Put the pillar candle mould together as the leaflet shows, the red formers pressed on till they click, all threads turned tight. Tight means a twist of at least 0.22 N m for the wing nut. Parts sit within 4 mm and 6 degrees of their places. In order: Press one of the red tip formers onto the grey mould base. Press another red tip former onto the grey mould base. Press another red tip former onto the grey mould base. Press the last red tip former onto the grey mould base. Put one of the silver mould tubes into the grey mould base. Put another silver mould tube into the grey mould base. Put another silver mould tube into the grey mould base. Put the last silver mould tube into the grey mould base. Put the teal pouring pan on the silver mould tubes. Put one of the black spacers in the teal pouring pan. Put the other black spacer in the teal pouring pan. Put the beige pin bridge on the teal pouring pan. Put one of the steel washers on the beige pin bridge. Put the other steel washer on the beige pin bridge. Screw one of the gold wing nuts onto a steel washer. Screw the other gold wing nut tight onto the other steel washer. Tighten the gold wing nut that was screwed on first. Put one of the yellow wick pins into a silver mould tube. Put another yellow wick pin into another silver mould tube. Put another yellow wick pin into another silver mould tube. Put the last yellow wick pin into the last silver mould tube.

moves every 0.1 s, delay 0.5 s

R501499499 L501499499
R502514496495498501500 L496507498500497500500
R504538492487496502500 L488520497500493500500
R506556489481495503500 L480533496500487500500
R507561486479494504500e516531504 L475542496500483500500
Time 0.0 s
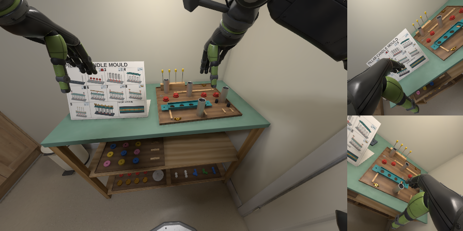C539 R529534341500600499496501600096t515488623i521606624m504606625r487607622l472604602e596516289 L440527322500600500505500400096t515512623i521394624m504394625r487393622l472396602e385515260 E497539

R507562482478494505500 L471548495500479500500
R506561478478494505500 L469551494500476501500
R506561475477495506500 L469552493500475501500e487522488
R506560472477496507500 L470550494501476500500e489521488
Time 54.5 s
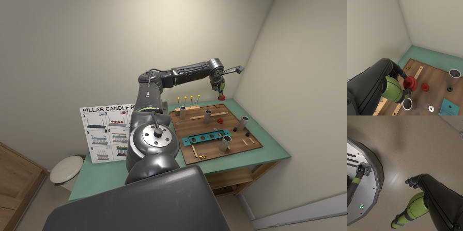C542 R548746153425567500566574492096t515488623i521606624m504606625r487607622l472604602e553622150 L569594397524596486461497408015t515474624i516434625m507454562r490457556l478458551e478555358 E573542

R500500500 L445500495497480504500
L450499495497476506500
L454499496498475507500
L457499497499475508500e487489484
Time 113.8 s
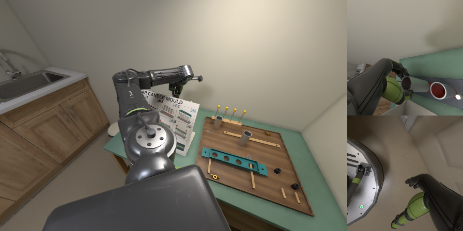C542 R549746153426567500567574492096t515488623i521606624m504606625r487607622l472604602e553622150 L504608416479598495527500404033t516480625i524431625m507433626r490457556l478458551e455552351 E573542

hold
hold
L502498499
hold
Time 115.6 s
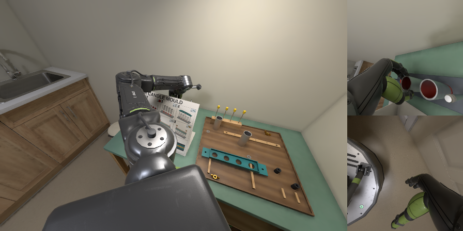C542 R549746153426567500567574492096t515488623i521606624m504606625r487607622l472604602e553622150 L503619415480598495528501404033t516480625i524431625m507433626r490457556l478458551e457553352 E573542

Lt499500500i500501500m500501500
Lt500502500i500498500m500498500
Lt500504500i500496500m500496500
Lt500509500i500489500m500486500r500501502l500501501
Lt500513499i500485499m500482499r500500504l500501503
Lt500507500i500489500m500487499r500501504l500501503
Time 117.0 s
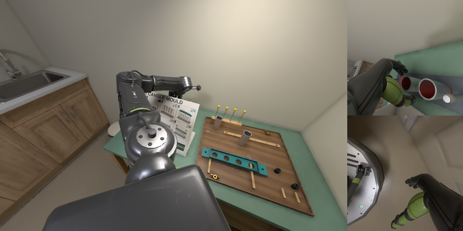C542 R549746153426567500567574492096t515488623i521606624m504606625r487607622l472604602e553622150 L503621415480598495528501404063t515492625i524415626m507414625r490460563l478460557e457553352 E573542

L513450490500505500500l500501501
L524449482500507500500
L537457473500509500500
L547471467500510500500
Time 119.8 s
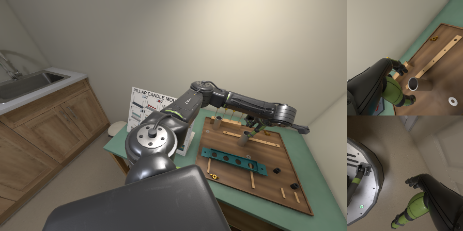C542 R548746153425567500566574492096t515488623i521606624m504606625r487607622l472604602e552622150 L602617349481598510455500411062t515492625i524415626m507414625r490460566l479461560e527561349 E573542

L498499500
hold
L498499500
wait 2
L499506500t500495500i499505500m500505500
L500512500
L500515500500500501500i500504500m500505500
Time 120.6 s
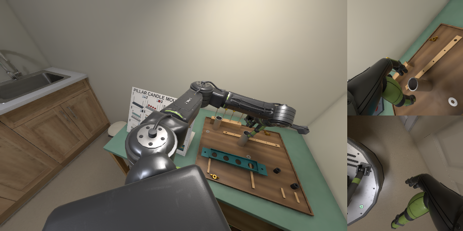C542 R548746153425567500566574492096t515488623i521606624m504606625r487607622l472604602e552622150 L602617350482598510455500411062t515492625i524415626m507414625r490460566l479461560e527561349 E573542

L500514500t500496500i500505500m500505500
L499512499t500496500i500505500m500505500
L499508499t500496500i500505500m500505500
L499503500t500496500i500506500m500505500
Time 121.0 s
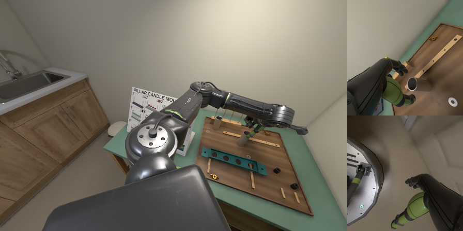C542 R548746154425567500566574492096t515488623i521606624m504606625r487607622l472604602e552622150 L602619350482598510455500411057t515489625i524418626m507417625r490460566l479461560e527562349 E573542

L499500500t500496500i500506500m500505500
Lt499496500i500506500m500505500
Lt499495500i500506500m500505500
Lt499500500i500501500m500505500
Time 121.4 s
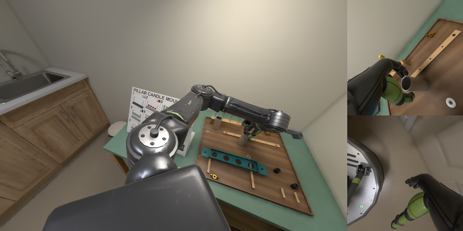C542 R548746153425567500566574492096t515488623i521606624m504606625r487607622l472604602e552622150 L602625350481598510455500411046t515485625i523424626m507423625r490460566l479461560e528565348 E573542

Lm500505500
Lt501492499i499505499m500502499
Lt502484497i499509498m499504498r500500497l501500498
L499495499
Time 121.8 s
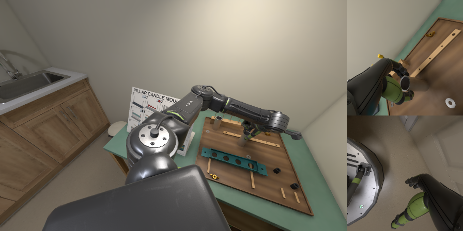C542 R548746153425567500566574492096t515488623i521606624m504606625r487607622l472604602e552622150 L602626350481598510455500411037t515481625i524429626m507429625r490460566l479461560e528565348 E573542

L499490499r500500497l501499497
L499484500t501486497m500505498r500500497l501500497e499489502
L499481500i499509498r500500497l501500497e499489502
L500486500t501485497r500500497
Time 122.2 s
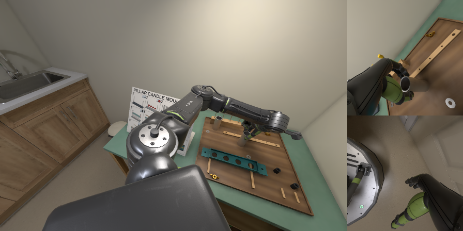C542 R548746153425567500566574492096t515488623i521606624m504606625r487607622l472604602e552622150 L602626350481598510455500411035t515481625i524431626m507432625r490460566l479461560e528565348 E573542

L499494499t501483496i499510497m500506498r500500497l500500498
Lt502481496i499511497m500507498l500500498
Lr500499498
L498497500t502482496l500499499
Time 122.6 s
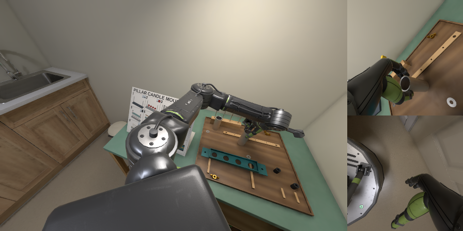C542 R548746153425567500566574492096t515488623i521606624m504606625r487607622l472604602e552622150 L602622350481598510455500411033t515480624i524431626m506432625r490460562l479461556e528563349 E573542

L491486503
L481475508r499499499l500499499
L469467513
L461465516
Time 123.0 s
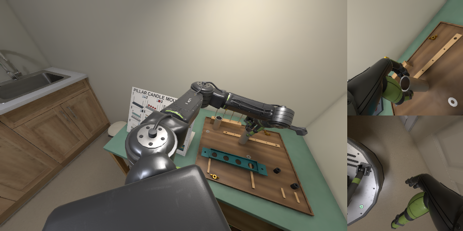C542 R548746153425567500566574492096t515488623i521606624m504606625r487607622l472604602e552622150 L602619350481598510455500411033t514479624i524431626m506432625r491460558l479461553e527562349 E573542

L456464519r500499499l500499499
L454464520
L453464520
L453465520
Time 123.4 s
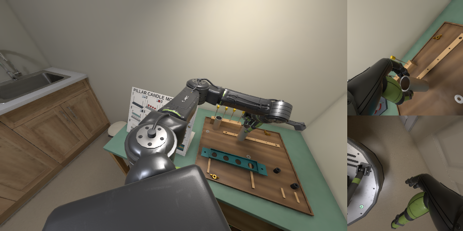C542 R548746153425567500566574492096t515488623i521606624m504606625r487607622l472604602e552622150 L597613352481598510455500411033t514479624i525431626m506432625r490459557l479460552e523559351 E573542

L452467521
L451468523
L451471525
L450475527
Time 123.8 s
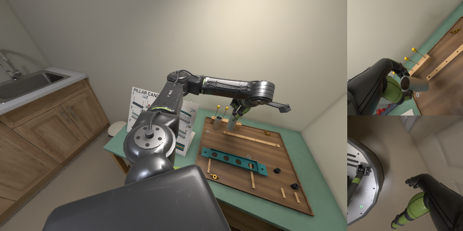C542 R548746153425567500566574492096t515488623i521606624m504606625r487607622l472604602e552622150 L578598360481598509455500411033t514479624i525431626m506432625r490458556l478459551e506554357 E573542

L450480529500498500500
L451484531500495500500
L452488533500491500500
L452492535500487500500e472505489
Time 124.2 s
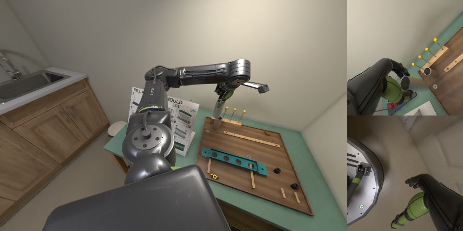C542 R548746153425567500566574492096t515488623i521606624m504606625r487607622l472604602e553622150 L558584370481598509455500411033t514479624i525431626m506432625r490458556l478459551e485552359 E573542

L452496536500484500500e477506490
Re499500502 L453497537500483500500e481506491
L453499538500482500500e485504492
L454501538501482500500
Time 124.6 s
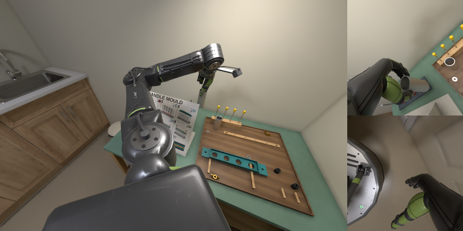C542 R549746153426567500567574492096t515488623i521606624m504606625r487607622l472604602e553622150 L537577383481598508460500409033t514479624i525431626m506432625r490458556l478459551e465552355 E573542

L455506537501482500500
L456512535501482500500
L462525531501482500500
L470538525501483500500t503482496i498511497r500499499
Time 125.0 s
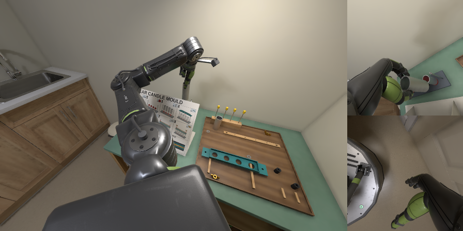C542 R549746153426567500567574492096t515488623i521606624m504606625r487607622l472604602e553622150 L516575400480598502482499402033t514479624i525431626m506432625r490458556l478459551e454554351 E573542

L483547515501485500500
L493552506501487500500e501504500
L500549501501491500500
L502541499
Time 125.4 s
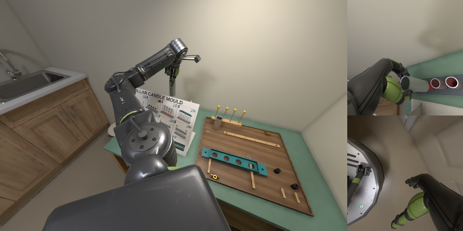C542 R549746153426567500567574492096t515488623i521606624m504606625r487607622l472604602e553622151 L497580415481598497509499400033t514479624i525431626m506432625r490458556l478459551e450555348 E573542

L502532499500499499500
L501524499
L500513499500500500500
hold
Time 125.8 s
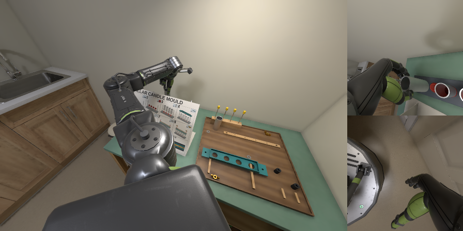C542 R549746153426567500567574492096t515488623i521606624m504606625r487607622l472604602e553622150 L490601421482598494530500404033t515480624i524431626m506432625r490457556l478459551e449555348 E573542

hold
hold
hold
L501498499
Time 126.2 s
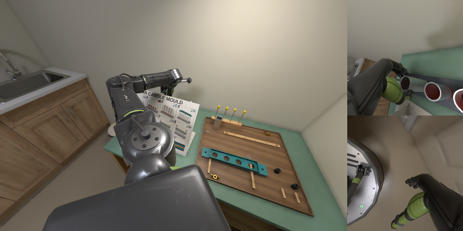C542 R549746153426567500567574492096t515488623i521606624m504606625r487607622l472604602e553622150 L490614421482598493532499405033t515480624i524431626m506432625r490457556l478459551e450555348 E573542

L502498498
hold
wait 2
L500503499500500501500
L500508499500500502500
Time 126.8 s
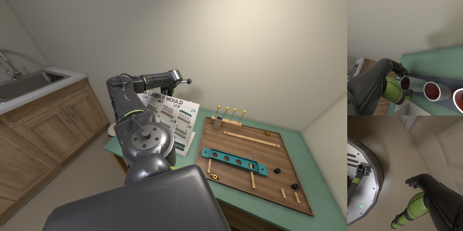C542 R549746153426567500567574492096t515488623i521606624m504606625r487607622l472604602e553622150 L490615421482598494531499405033t515480624i524431626m506432625r490457556l478459551e450555348 E573542

L500509499
L500507499
L500506499
L501506499
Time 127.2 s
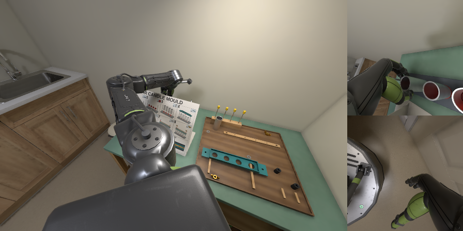C542 R549746153426567500567574492096t515488623i521606624m504606625r487607622l472604602e553622150 L490615421482598494531499405033t515480624i524431626m506432625r490457556l478459551e450555348 E573542

L501505499
L500504499
hold
hold
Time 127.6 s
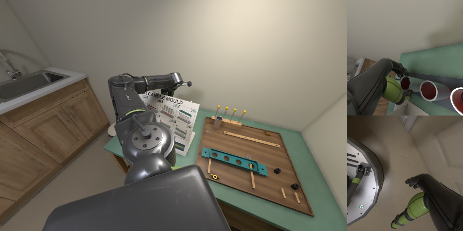C542 R549746153426567500567574492096t515488623i521606624m504606625r487607622l472604602e553622150 L490619420480598493531500405033t515480624i524431626m506432625r490457556l478459551e451555349 E573542

L500500499t501486497i498509498m500505498
Lt500495499i499503499m500502499
Lt500501500i500499500m500499500
Lt500503500i501497500m500497500
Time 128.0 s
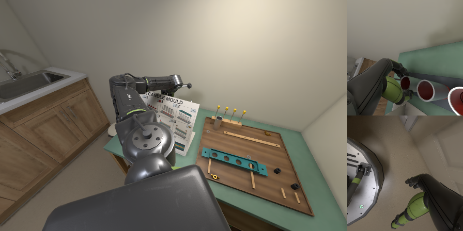C542 R549746153426567500567574492096t515488623i521606624m504606625r487607622l472604602e553622150 L490621420480598493531500405033t515480624i524431626m506432625r490457556l478459551e451555349 E573542

Lt500505500i500495500m500495500
Lt501514500i500483500m500483500r500502504l500500503
Lt500510500i500486500m500485500r500501503l500501503
Lt500505500i500492500m500491500r500502506l501502506
Lr500501504l500501504
Ll500500503
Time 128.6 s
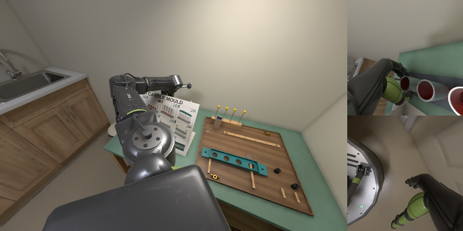C542 R549746153426567500567574492096t515488623i521606624m504606625r487607622l472604602e553622150 L490622421481598494531500405037t515482624i524429626m506430625r490457556l478459551e451555349 E573542

Lr500500502l500500502
Lr500500502
L501496499r500500502
L501483499r500500502l501500501
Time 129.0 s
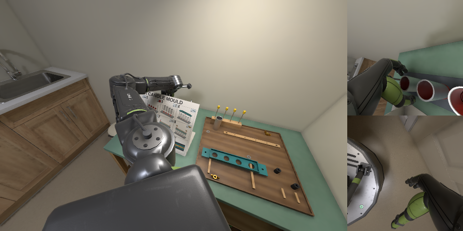C542 R549746153426567500567574492096t515488623i521606624m504606625r487607622l472604602e553622150 L490622420480598493531500405063t515493624i524415626m506415625r490459560l478460554e451555349 E573542

L500468499r500500502
L501454498501498499500e495503497
L505448497501495497500
L520453492502491494500
L536463487503487492500
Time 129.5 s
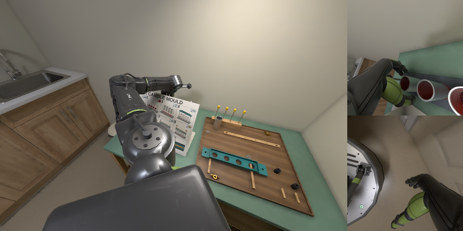C542 R549746153426567500567574492096t515488623i521606624m504606625r487607622l472604602e553622150 L490621420480598493531500405062t515492624i524415626m506415625r490460564l478460558e451555349 E573542

L549476483505484490500
L555486482506482490500
L557493481507482490500
L556498480508482490500
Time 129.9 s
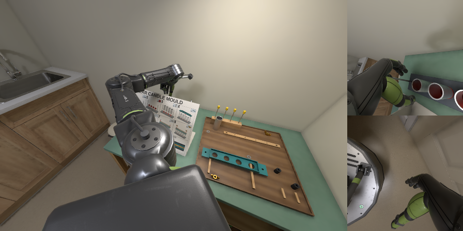C542 R549746153426567500567574492096t515488623i521606624m504606625r487607622l472604602e553622150 L491604420483598494535500406062t515492624i524415626m506415625r490460566l479460559e450556348 E573542

L556501478508482491500
L556503477508483492500
L554506476508485493500
L553510474506488495500e546497503
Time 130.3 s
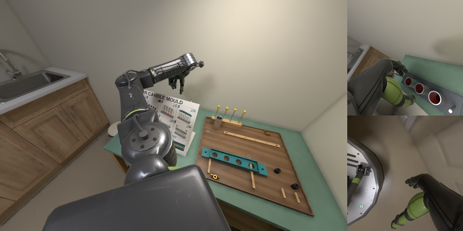C542 R549746153426567500567574492096t515488623i521606624m504606625r487607622l472604602e553622150 L510593414498600499555500416062t515492624i524415626m506415625r490460566l479460559e460554353 E573542

L551515472503494497500e546497501
L548518471501498499500
L540524469
L535528468
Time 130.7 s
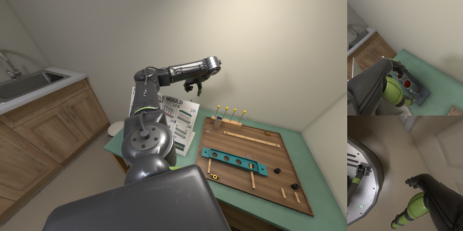C542 R549746153426567500567574492096t515488623i521606624m504606625r487607622l472604602e553622150 L535593406510599512574501433062t515492624i524415626m506415625r490460566l479460559e477552358 E573542

L528527472500500499500
L523525477
L515522483
L509518489
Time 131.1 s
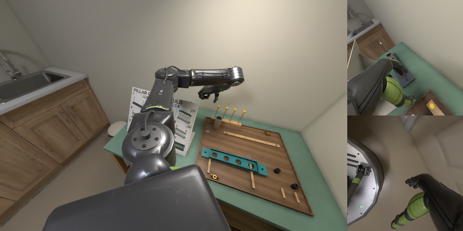C542 R548746153425567500566574492096t515488623i521606624m504606625r487607622l472604602e553622150 L557600395513597520581501442062t515492624i524415626m506415625r490460566l479460559e496552359 E573542

L504510494
L501503498
hold
hold
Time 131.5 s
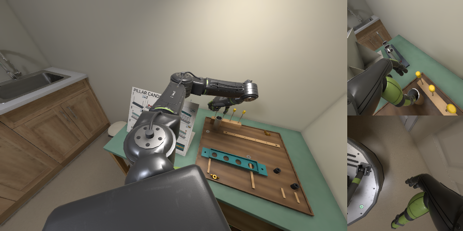C542 R548746153425567500566574492096t515488623i521606624m504606625r487607622l472604602e552622150 L570612384513597520582501442062t515492624i524415626m506415625r490460566l479460559e509556357 E573542

hold
hold
hold
L498498499
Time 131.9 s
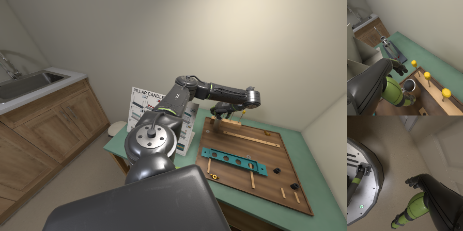C542 R548746153426567500566574492096t515488623i521606624m504606625r487607622l472604602e552622150 L573618381514597520582500442062t515492624i524415626m506415625r490460566l479460559e512558356 E573542

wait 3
L500506499t500495500i500504500m500505500e500498500
L500512499
L499514499t500495500i500504500m500505500
L499513499t500496500i500505500m500505500
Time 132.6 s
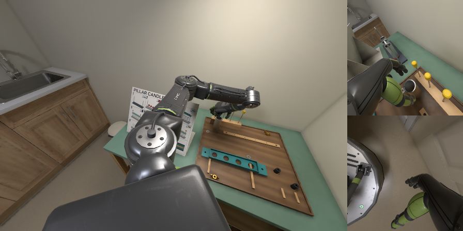C542 R548746153426567500566574492096t515488623i521606624m504606625r487607622l472604602e552622150 L572617381514597520581500442062t515492624i524415626m506415625r490460566l479460559e512558356 E573542

L499511500500500499500t500496500i500505500m500505500
L499507500t500496500i500505500m500505500
L499503499t500496500i500506500m500505500
Lt500496500i500506500m500505500
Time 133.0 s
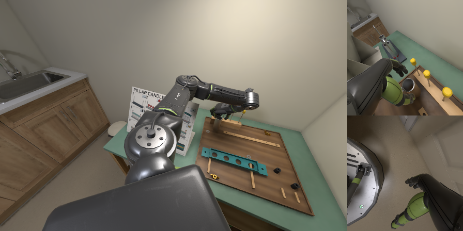C542 R548746153426567500566574492096t515488623i521606624m504606625r487607622l472604602e553622150 L572621381514597520581500442054t515488624i524418626m506419625r490460566l479460559e513558356 E573542

Lt500496500i500506500m500505500
Lt500496500i500506500m500505500
Lt500500499i500507500m500499500
Lt500496499i499503499m500501499
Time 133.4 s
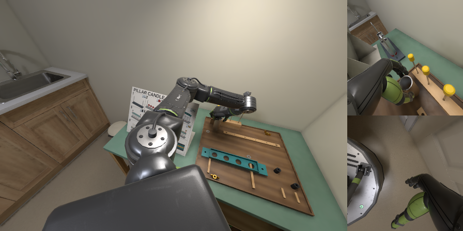C542 R548746153426567500566574492096t515488623i521606624m504606625r487607622l472604602e553622150 L572625381514597520581500442044t515483624i524424626m506425625r490460566l479460559e513560355 E573542

Lt501489498i499504498m500504498r500500498l500500499
Lt502485497i499505498m500506498r500500497l500500497
L499494499t501488498i499505499m500505499
L499490499t501488498i499506499r500500497l501500498
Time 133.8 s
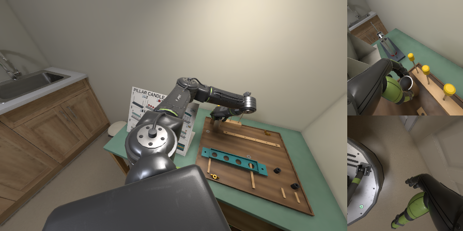C542 R548746153426567500566574492096t515488623i521606624m504606625r487607622l472604602e553622150 L572625381514597520581500442036t515481625i524431626m506430626r490460566l479460559e513560355 E573542

L499484499m500506499r500500497l501499498
L499481499i499507498l500500498
L499486499t501488498m500507498r500500497l500500498
Lt501486497m500508497l500500498
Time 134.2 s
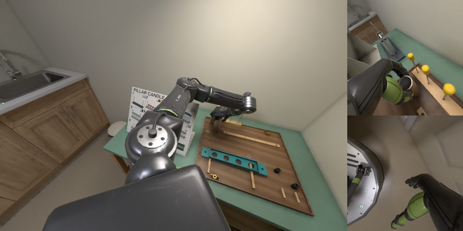C542 R548746153425567500566574492096t515488623i521606624m504606625r487607622l472604602e553622150 L572625381514597520581500442034t515479624i524431625m506430625r490460564l479460557e513560355 E573542

Lt501484497i499506499m500509497r500499497l500499498
L500498500m499510497l500499498
L497497500t500485497m499512496
L487490500t500485497i500504499r499499499l500499499
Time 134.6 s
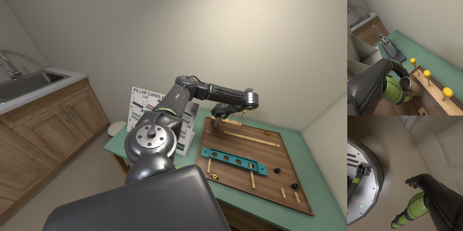C542 R548746153425567500566574492096t515488623i521606624m504606625r487607622l472604602e553622150 L572619381515597520581499442033t515479624i524433625m506429625r490460561l479460555e512558356 E573542

L473484501
L459483504
L451484510r500499499
L457482525500501501500
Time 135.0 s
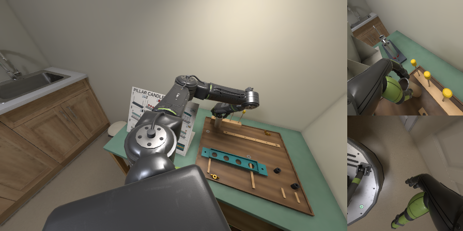C542 R548746153425567500566574492096t515488623i521606624m504606625r487607622l472604602e553622150 L572619381514597519581500442029t516477624i523436625m506429625r491459557l479459552e512558356 E573542

L468479540
L480478550499502501500e483492500
L484479553498504502500e491492500
L478483551498505502500
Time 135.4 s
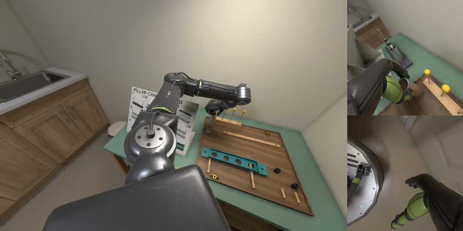C542 R548746153426567500566574492096t515488623i521606624m504606625r487607622l472604602e553622150 L559614382515597520581499442028t516476624i523437624m506429625r490458557l478458551e501556358 E573542

L467489547498504502500t499485497i500502500m500513496r500499500
L458492543499504502500
L453495538499505503500
L450498534499506503500
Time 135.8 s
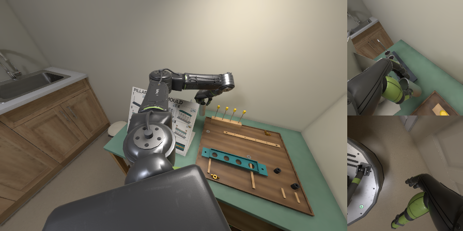C542 R549746153426567500566574492096t515488623i521606624m504606625r487607622l472604602e553622150 L547606400514597518580500440028t516476624i523437624m506429625r490458556l478458551e488554359 E573542

L449500531498505503500
L448501530498505503500
L447501528499505503500
L445502525499505503500
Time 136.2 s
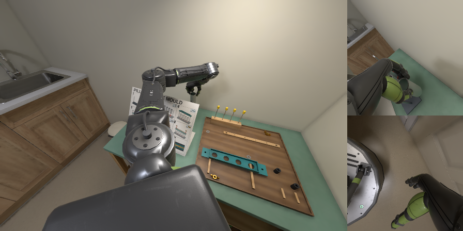C542 R548746153425567500566574492096t515488623i521606624m504606625r487607622l472604602e552622150 L532602420511598513576500435028t515476624i524437625m506429626r490457556l478458551e481553359 E573542

L445503520499505502500
L447505507499505502500e471503490
L451506492499504503500e464504485
Re499500501 L465507476500503502500e461504482
